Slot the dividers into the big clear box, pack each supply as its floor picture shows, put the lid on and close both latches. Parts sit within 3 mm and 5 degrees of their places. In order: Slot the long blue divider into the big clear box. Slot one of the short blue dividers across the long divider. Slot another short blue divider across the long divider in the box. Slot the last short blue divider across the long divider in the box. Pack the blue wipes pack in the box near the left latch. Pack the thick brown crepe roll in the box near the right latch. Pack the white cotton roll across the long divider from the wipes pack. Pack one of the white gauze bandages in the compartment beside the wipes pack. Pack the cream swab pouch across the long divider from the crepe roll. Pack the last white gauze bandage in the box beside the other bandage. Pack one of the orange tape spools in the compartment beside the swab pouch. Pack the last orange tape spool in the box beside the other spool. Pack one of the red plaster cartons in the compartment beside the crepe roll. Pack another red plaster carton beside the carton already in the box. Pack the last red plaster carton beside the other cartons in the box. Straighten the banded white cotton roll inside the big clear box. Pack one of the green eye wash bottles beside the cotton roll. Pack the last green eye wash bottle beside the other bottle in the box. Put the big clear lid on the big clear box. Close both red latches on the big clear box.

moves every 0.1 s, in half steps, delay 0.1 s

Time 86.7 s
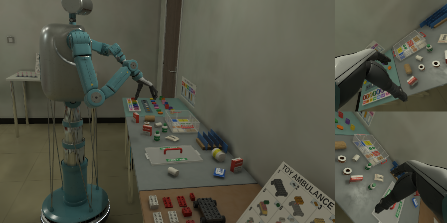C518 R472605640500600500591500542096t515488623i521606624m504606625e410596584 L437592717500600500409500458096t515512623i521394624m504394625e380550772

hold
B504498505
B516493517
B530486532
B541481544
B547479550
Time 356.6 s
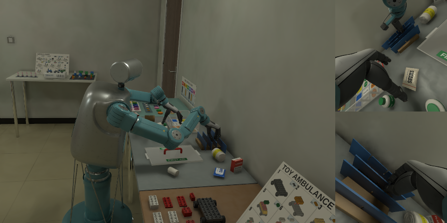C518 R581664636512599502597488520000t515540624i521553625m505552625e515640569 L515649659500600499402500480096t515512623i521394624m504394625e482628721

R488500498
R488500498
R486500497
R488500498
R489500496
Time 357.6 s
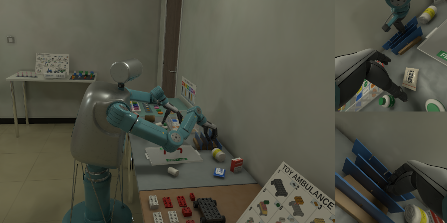C518 R576664635511599502597488520000t516540624i521553625m505552625e514642567 L515649659500600499402500480096t515512623i521394624m504394625e482628721

R506500502
hold
hold
Rt500517493m500494497
hold
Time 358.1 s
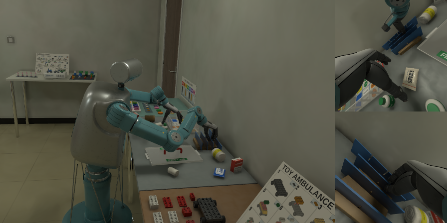C518 R577664635511599502597488520000t515540624i521553625m504552625e514642567 L515649659500600499402500480096t515512623i521394624m504394625e482628721

Rt500513495i500492497m500495498
R502498501t500504499i500497499m500498499
Rt500499500i500501500m500501500
Rt500499500i499501500
Rt500499500i500502500m500502500
Rt500498500i500502500m500503500
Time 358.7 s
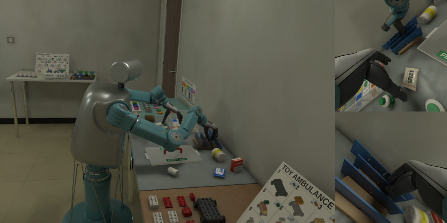C518 R577664635511599502597488520002t515537624i521555625m504553626e514641567 L515649659500600499402500480096t515512623i521394624m504394625e482628721

Rt500494500i500506500m501507500
Rm500507500
Rt500497500
Ri500502500
hold
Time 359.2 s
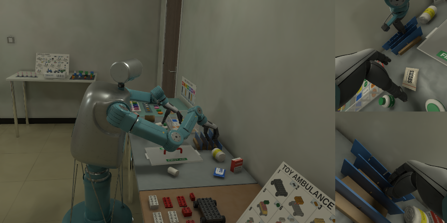C518 R577664635511599502597488520013t515532624i521561625m504561626e514641567 L515649659500600499402500480096t515512623i521394624m504394625e482628721

R500490500
R500480500
R500466500
R500458500
R500462500
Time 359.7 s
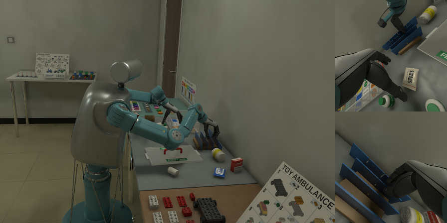C518 R577656635511599502597488520014t515532624i521561625m504561626e515638568 L515649659500600499402500480096t515512623i521394624m504394625e482628721

R500470500
R500484500
hold
hold
hold
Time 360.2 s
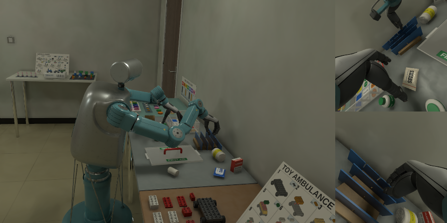C518 R577653635511599502597488520014t515532624i521561625m504561626e516636569 L515649659500600499402500480096t515512623i521394624m504394625e482628721

hold
hold
hold
hold
hold
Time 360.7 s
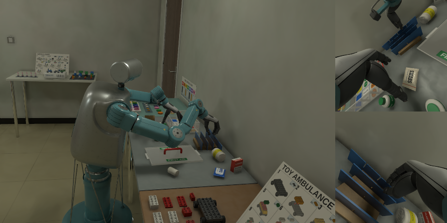C518 R577653635511599502597488520014t515532624i521561625m504561626e516636569 L515649659500600499402500480096t515512623i521394624m504394625e482628721

hold
hold
hold
R519500506512504508500t500498500i500502500m500502500 L497486514500512500500e487480527
R540500513523508518500 L497472528500526500500e470458553
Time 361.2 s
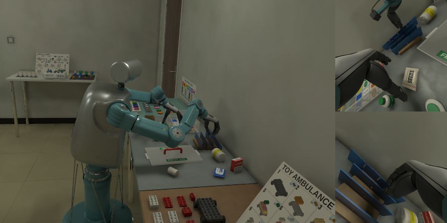C518 R578654636509599505598490519014t515532624i521561625m504562626e516636570 L515648660500600499401500483096t515512623i521394624m504394625e481627723

R545498517527508520500 L496464539501534498500e455450565
R539498515522508516500 L494462538500536500500e449454563
R523498508514506509500 L494460538500536500500e448466554
R508500503 L496460539500536500500
L496462539500536500500
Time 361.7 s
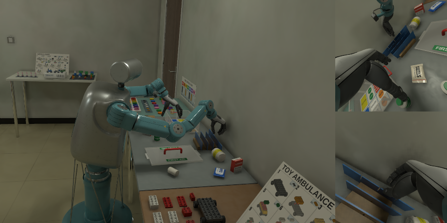C518 R586653639498598521599500512017t515530624i521563625m504563626e517632575 L514638670500600500401500515096t515512623i521394624m504394625e468617739

L494462538500534500500
L495466534500530500500
L497472528500526500500
L499484516500516500500
hold
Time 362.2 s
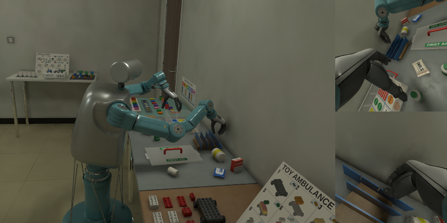C518 R586653639498598521599499512017t515530624i521563625m504563626e517632574 L512630678500600500408500540096t515512623i521394624m504394625e459615745

hold
hold
hold
R499520502
R499538502
